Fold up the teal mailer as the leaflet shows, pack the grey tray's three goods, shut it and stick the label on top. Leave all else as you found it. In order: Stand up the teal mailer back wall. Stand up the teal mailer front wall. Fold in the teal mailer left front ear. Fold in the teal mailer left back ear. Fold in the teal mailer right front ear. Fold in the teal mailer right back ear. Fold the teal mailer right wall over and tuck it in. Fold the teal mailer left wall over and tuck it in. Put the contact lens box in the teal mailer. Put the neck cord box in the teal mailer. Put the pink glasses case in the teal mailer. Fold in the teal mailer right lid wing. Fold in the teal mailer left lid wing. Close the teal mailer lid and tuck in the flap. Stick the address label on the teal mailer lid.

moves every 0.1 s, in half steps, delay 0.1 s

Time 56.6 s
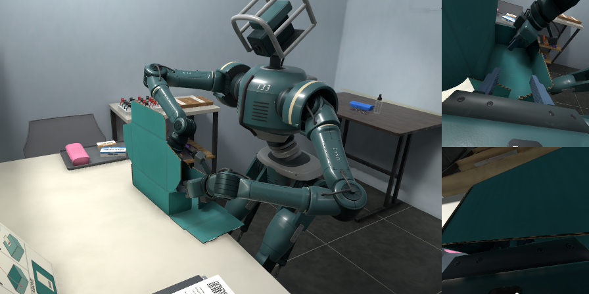C522 R448640524451587492546518413014e441562588 L482625487449541576584502555064e584609441

R483502509494500510500
R487512506
R490520506
R492522505
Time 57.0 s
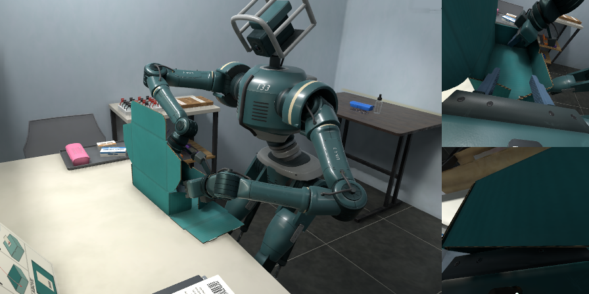C522 R447639525446583490544519412000e441562588 L482625487449541576584502555064e584609441

R492522505
hold
hold
R492520505
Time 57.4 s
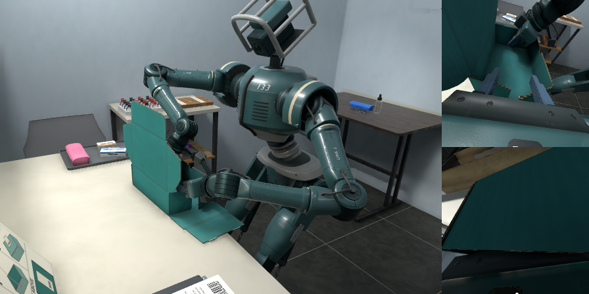C522 R447640525445583491544519412000e441562588 L482625487449541576584502555064e584609441

R492518505
R485492494496494500500
R479460481496486500500
R481428477495484492500
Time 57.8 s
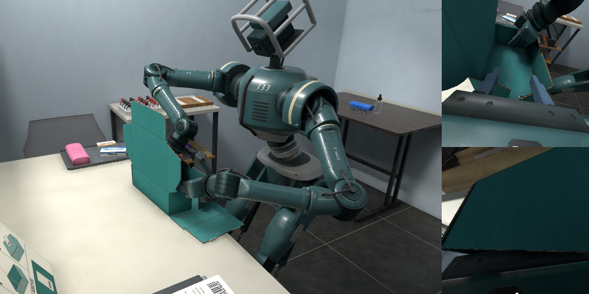C522 R446639525446584490545519413000e441562589 L482625487449541576584502555064e584609441

R499416486498486480500
R511418497501488470500
R517420503503490464520
R511448513502492469500
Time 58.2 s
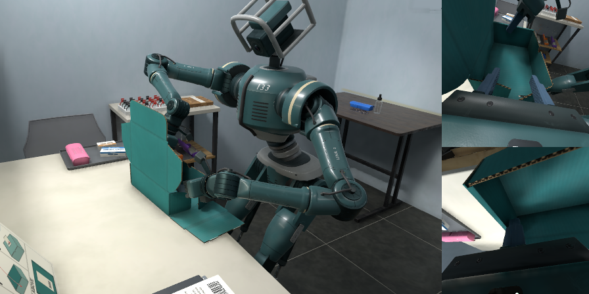C522 R446621523461591484557511419000e441551600 L481625487449541576584502555064e584609441

R498482522502496478536
R491506527500496484500
R491510527499498486500
R493526519501498491500
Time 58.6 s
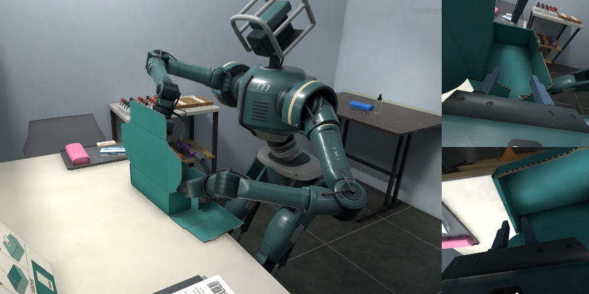C522 R446616528476596484561501421036e441552609 L481625487449541576584502555064e584609441

R496548507e497516501
R497564501501500498500
R498562499
R498544499
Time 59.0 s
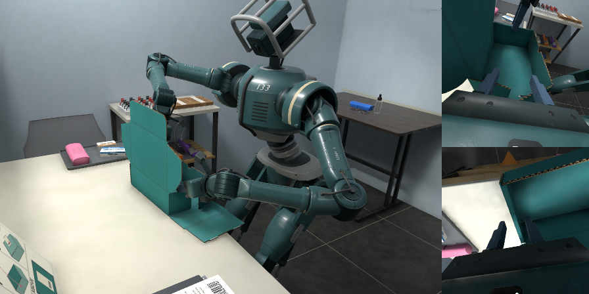C522 R446626530479597484562500421040e440557609 L481625487449541576584502555064e584609441

hold
hold
hold
R498502499500500500490 L504498493500490493500
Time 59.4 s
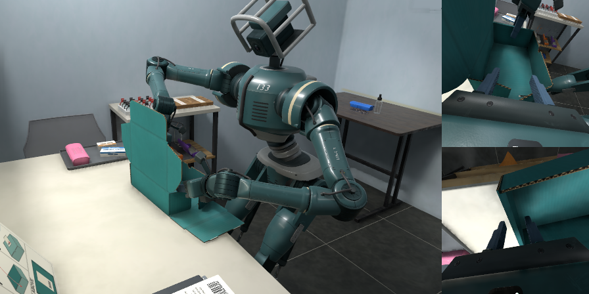C522 R446629530479596484561500421040e440558609 L481625487449541576584502555064e584609441

R498502499500500500480 L507472484500482493500
L519466465
R500498500500500500484 L536480447
L542504441
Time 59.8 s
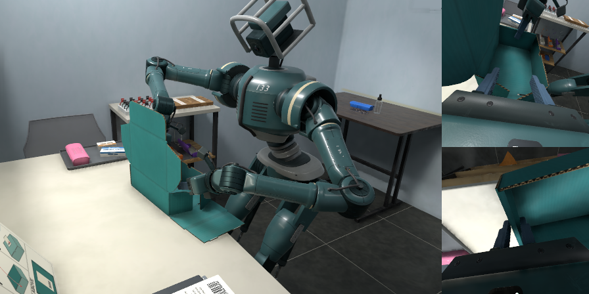C522 R445630530479596484561500421016e440558609 L485621482445543572579500561066e591603439

R500502500500500500489 L538516448
L526542464
L512560484500500500497
L492552514
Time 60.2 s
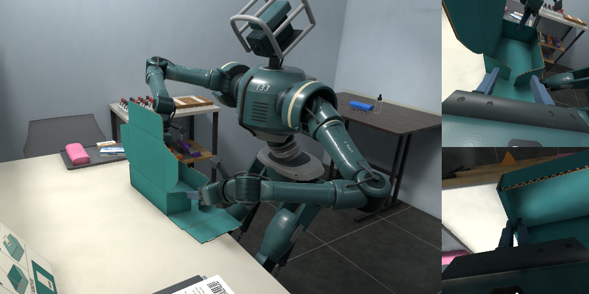C522 R445629530479596483561500421009e440558609 L491625473445543571579500561066e597601439

L474528536500500500504
L462512547
L461508549500498500517
L462504547
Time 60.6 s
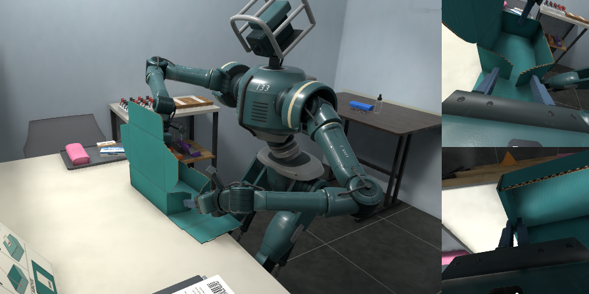C522 R445629530480596484562500421009e440558609 L487632479445542572579500561067e593607441

L462502547500500500528
L463500546
L466500542500500500521
L469500540
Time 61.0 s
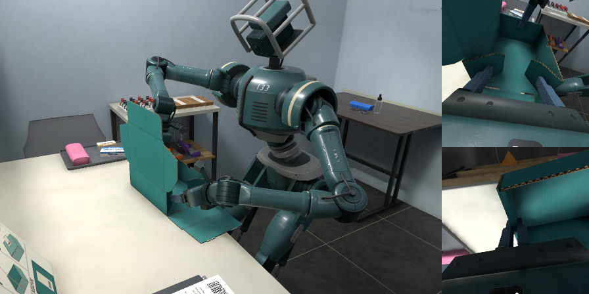C522 R445629530479596484561500421009e440558609 L479633488445542572579500561097e585611442

L473500537
L483502525
L493500508
R501502498
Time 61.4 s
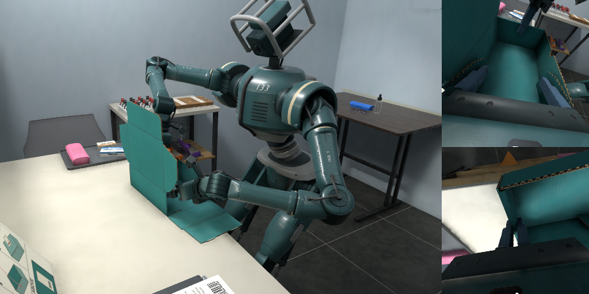C522 R445629530479596484561500421009e440558609 L474632495445542572579500561109e578614443

hold
hold
hold
hold
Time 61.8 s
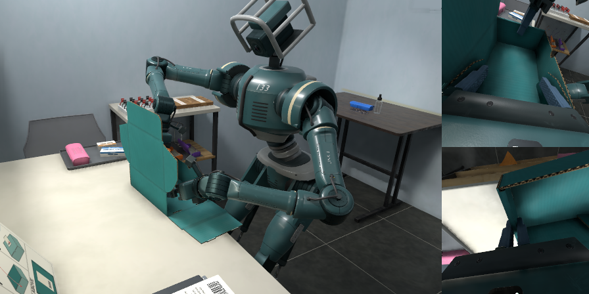C522 R445629530479596484562500421009e440558609 L473632495444542572579500561109e578614443

L502500501
hold
hold
hold
L523498465500500500490
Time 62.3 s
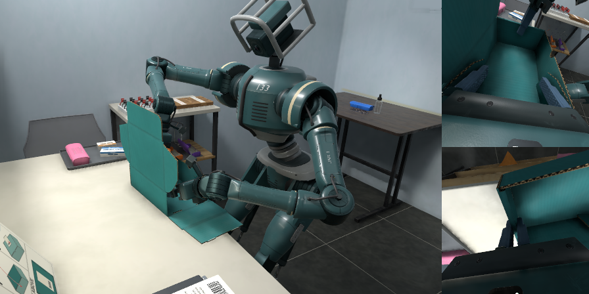C522 R445629529479596484562500421009e440558609 L474632495444542572579500561109e578614443

L546496430500498500500
L561494413
L565492422
L573492441500500500500
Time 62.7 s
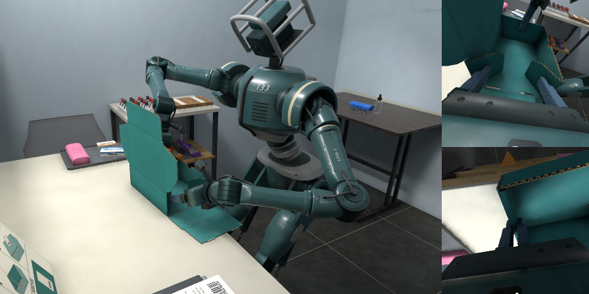C522 R445629529479596484562500421009e440558609 L484631482443542571578500562099e592607441

L584494461500498500500
L594496484500494500500
L598498500500492500500
L591506515501494503500
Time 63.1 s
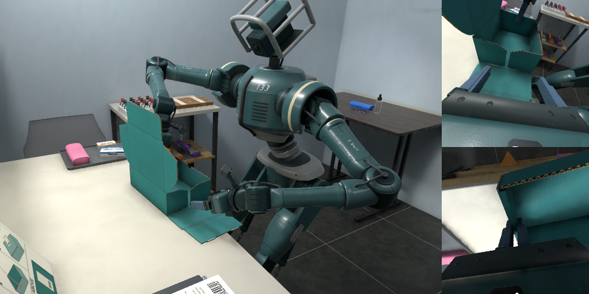C522 R445629529479596483562500421009e440558609 L500630475442542569577500564099e606596440

L583514524501494503500
Re500498500 L581522532501494503500e498358492
L581526532500492504500
L572540524499492506500
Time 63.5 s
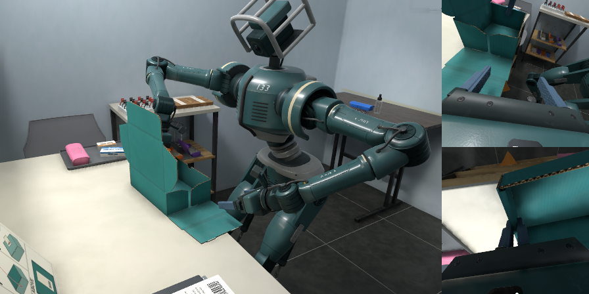C522 R445629529480596483561499421009e440558609 L518633480438542566573501568099e613566439

L554566518
L531576511
L511570504500500500500
L493554496
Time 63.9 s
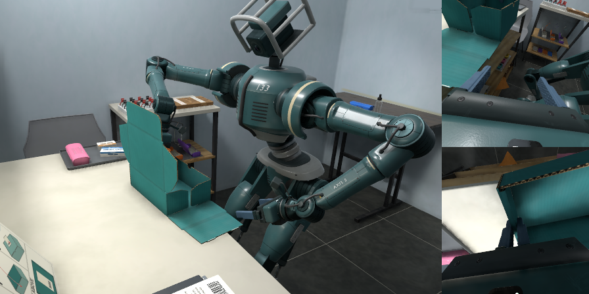C522 R445629529479596483561500421009e440558609 L530647484434540564571504571099e615570440

L479540488
L468524479
L459510471
L467502473
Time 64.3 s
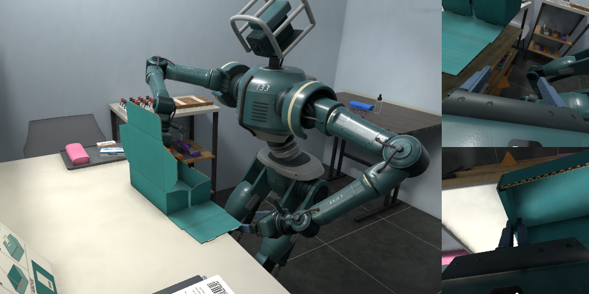C522 R445629529479596483561500421009e440558609 L526654482434540564571504571099e615579441

L483500485
hold
hold
L500496500
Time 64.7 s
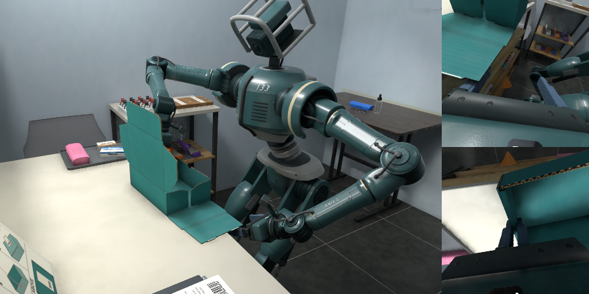C522 R445629529479596483561500421009e440558609 L522654478434540563570504571099e614582441

L500468500
L498438499499502502490
L496434495484512511500
L491448488468524523478
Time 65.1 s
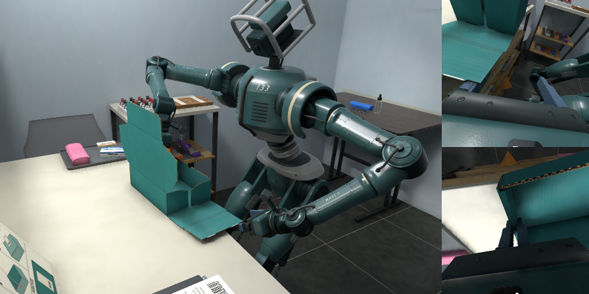C522 R445629529479596483561500421009e440558609 L522648478434541563571504571098e615576440

L484458484459530527500
L477460484454530526480
L469460486451526524500
L464460490449524523482
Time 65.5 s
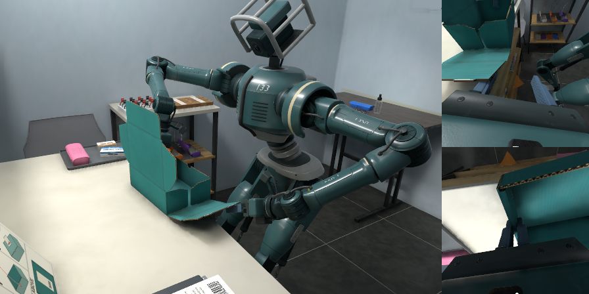C522 R445629529480596483561499421009e440558609 L518637475440550562580538547062e614569440

L464460495447524519500
L464462502445524514485
L464464502444524511500
L462466501445524509486
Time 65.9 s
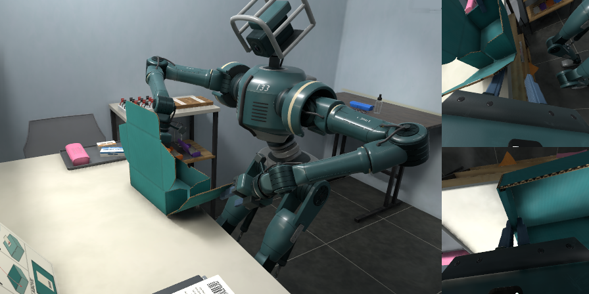C522 R445629529480596483561499421009e440558609 L511629474443563552580558517040e614570439

L461466500445524507500
L457466505445526502488
L456464511445526498500
L455462517446528493491
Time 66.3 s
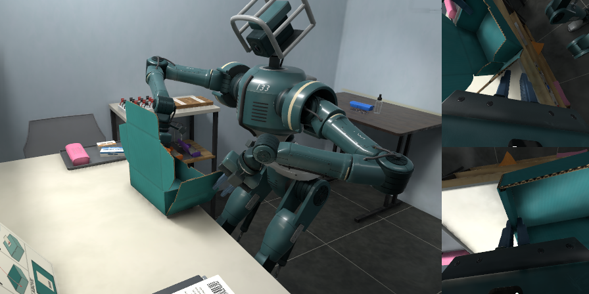C522 R445629529479596483561499420009e440558609 L504622475448578534577560479016e604590438

L454462519444528492500
L452464522445530491494
L450472526452530487500e349480508
L447482531455530485500e364454510
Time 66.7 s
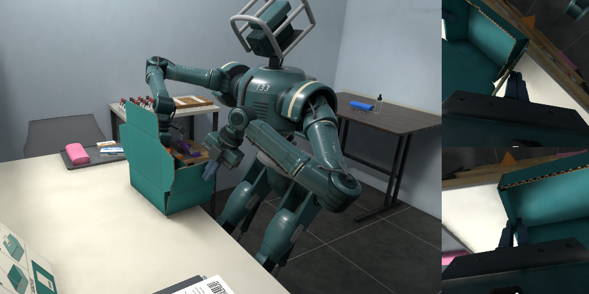C522 R445629529479596483561499421009e440558609 L492613479459591507571536439000e564598436

L446492533459528487500e381438516
L444500532463524487500e397434520
L443516529473512491500e419446522
L443534525480500495500e434456526
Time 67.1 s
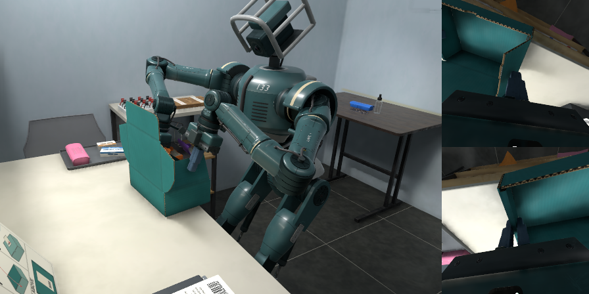C522 R445629530479596484560500420009e440557609 L481612485469594487560508420000e542585440

R503502499501496498500 L448552518485494498500e449466523
L456562511485494498500e458484524
L472572500484494495500
L488576493481492493500
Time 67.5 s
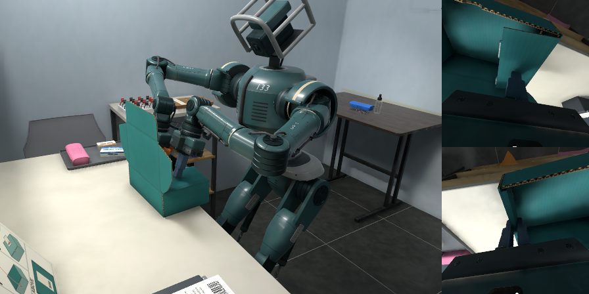C522 R445629530479596484560500420009e440557609 L471623489473593474563497422000e532581445

L500578488480490490500
L504578489481490489500
L505560491488494493500
L506540494
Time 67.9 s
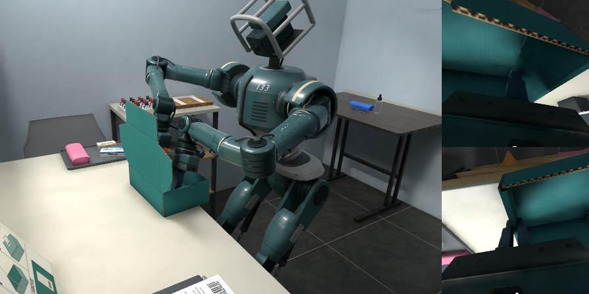C522 R445629530479596484560500420009e440557609 L470638486481589459567481428000e527586450

L504528498
L502526497500500500512
L506520494
L509520489501500498523
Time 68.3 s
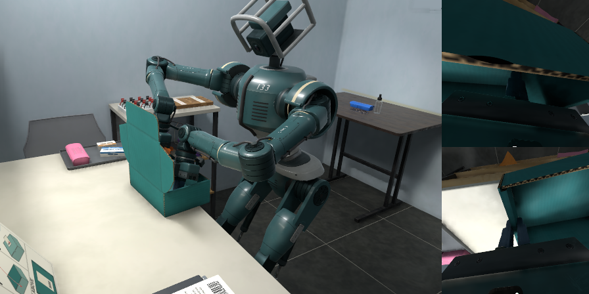C522 R445629529479596484561500421009e440558609 L471641486481589458567481429000e528588450

L509520489
L511522486502500497523
L515522483
R500502500 L517524480502498497520
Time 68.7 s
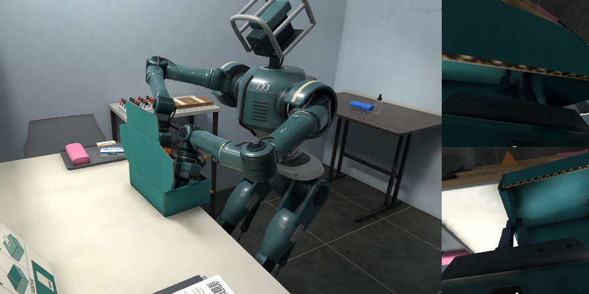C522 R445629530479596484561500420009e440558609 L472641485479589459567482428030e530587448

L519522476
L519522476
hold
hold
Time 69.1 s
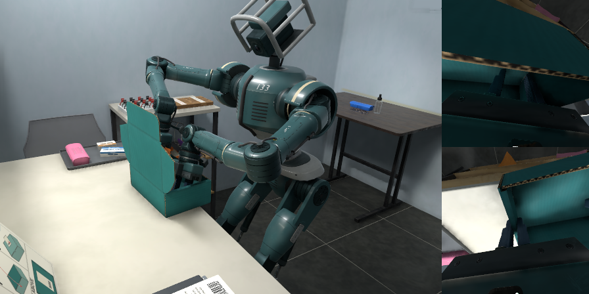C522 R446629529480596483561499421009e440558608 L473641484479589460567483427040e531587447

hold
L512518477497496498491
L514514473492496502475
L514510469491496504500
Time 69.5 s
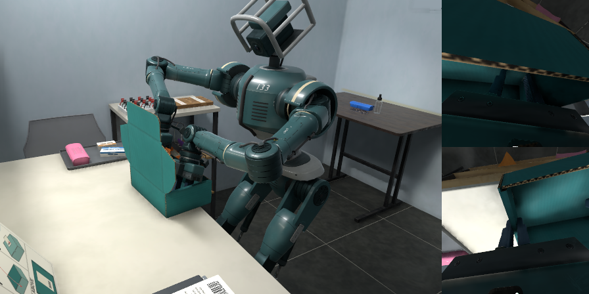C522 R446629529480596483561499421009e440558608 L474641483477588459567484428032e532587447

L510504471490498506473
L505500475490500508500
L504500481491500511500
L503510488
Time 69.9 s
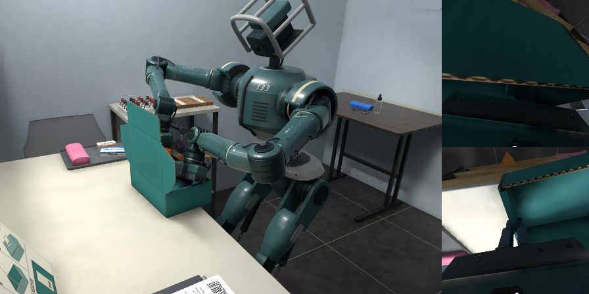C522 R446629529480596483561499421009e440558608 L476640480475585453569481430000e533586445

L503520490
hold
hold
L504520493
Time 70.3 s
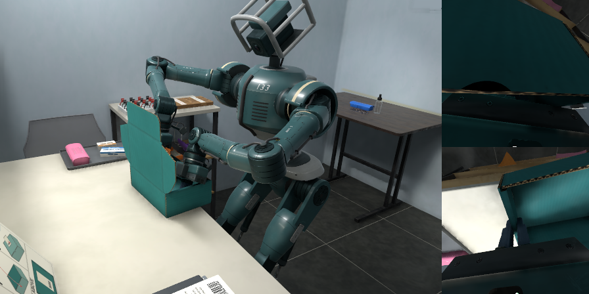C522 R446629529480596483561499421009e440557608 L475640479474583451569481431000e533586445

hold
hold
L499484502e498478496
L495450509501502503500e490456497
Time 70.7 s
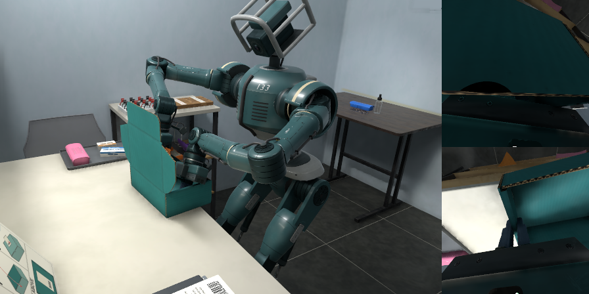C522 R446629529480597484561499421009e440558608 L476639480475584452569481430000e533585445

L495420513511504502500e503450488
L503414518522508494500
L509416517529508490500
R496502500 L512420514529508490510
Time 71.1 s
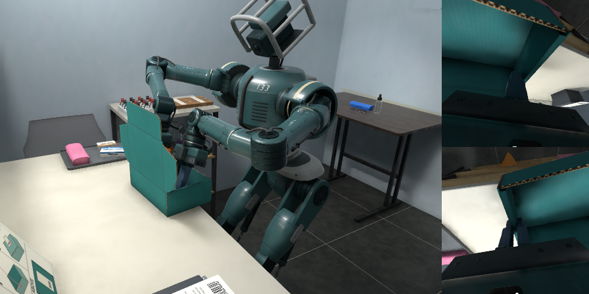C522 R446629529480597484562500421009e440558609 L476624482475589462566487426000e534577443

R480502490500502500500 L524434491521508492500
R464502483500506500500 L533450464512510495517
R455502478500508500500 L536462447507508497500
R452502479500508500500 L529468443505508499511
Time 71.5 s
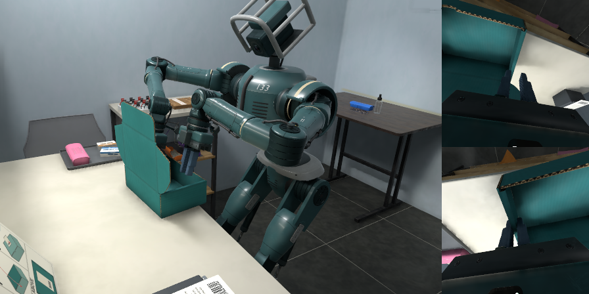C522 R440629526480597484559500420009e440558607 L482610477477595477561495421020e546571436

R454502480500508500500 L515480436507508497500
R455502478502508501500 L502488427507508497511
R453502477502506501500 L497494424505506496500
R455502478500506500500 L494494424504508498512
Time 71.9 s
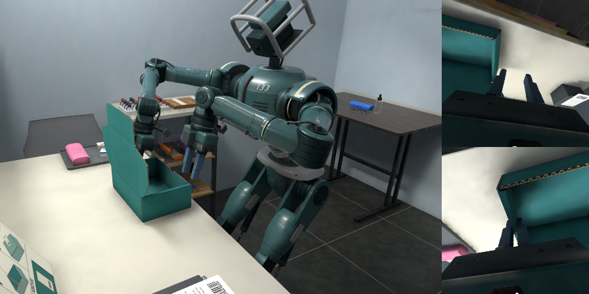C522 R431629522479597486556500417009e440559604 L484607465478596482556498417040e555570433

R454502480500506500500 L494492424505508499500
R457502482500506500500 L496492428505506499500
R473502486 L499496455503504499500
hold
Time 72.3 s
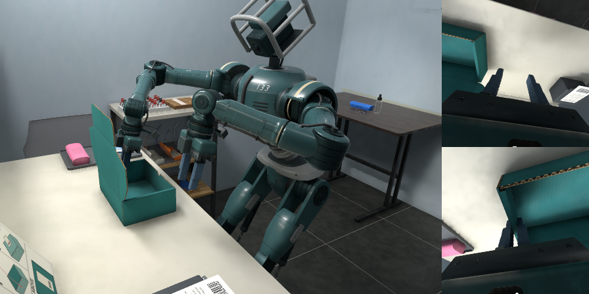C522 R422629518478597486552500415009e440561599 L484605450478597487552500415051e563570431

L498500499
hold
R500502500502502501519
hold
R499502502500500500500
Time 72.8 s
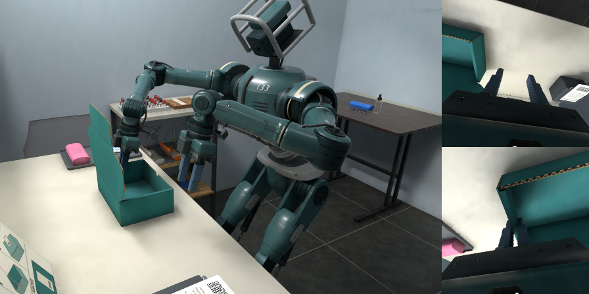C522 R422630518478597487552500414013e440561598 L483605449478597487552500414051e564570431

hold
R500500500
hold
R501496498500500500507
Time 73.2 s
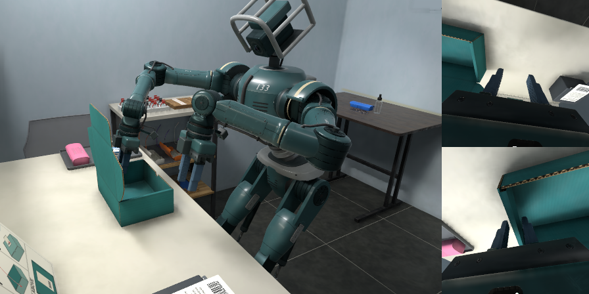C522 R422630518478597487552500415028e440561598 L483605449478597487552500414051e564570431

R500474500
R500450500
R500438500
R500440507500502500520
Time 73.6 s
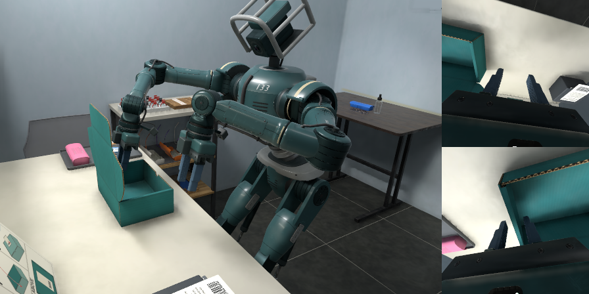C522 R422625518478597486552500415035e440559599 L483605449478597487552500414051e564570431

R499452548501508498500e505468543
R499464595502516497530e506476583
R497474619503520495500e510488604
R493480621504522493500
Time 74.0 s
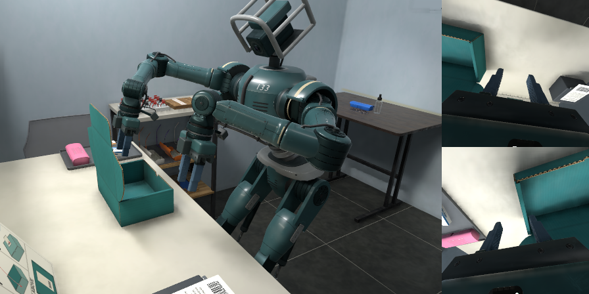C522 R422613531478597489545500411066e441553614 L483605449478597487552500414051e564570431

R472492614504522493500
R450508608503520495500
R437516607501520494500
R437516607501520494500
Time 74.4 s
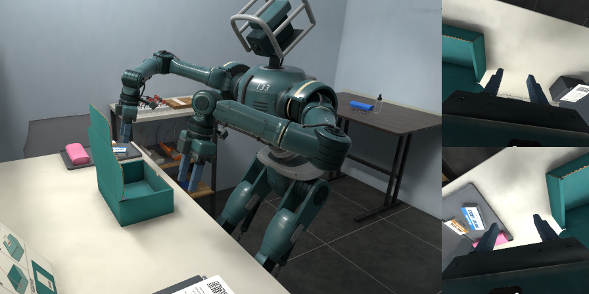C522 R416612552481598493533500406074e444554628 L484605449478597487552500414051e564570431

R438514605503520495500e522512553
R440518601503520495500
R448532588503518495500
R459544569502514497500
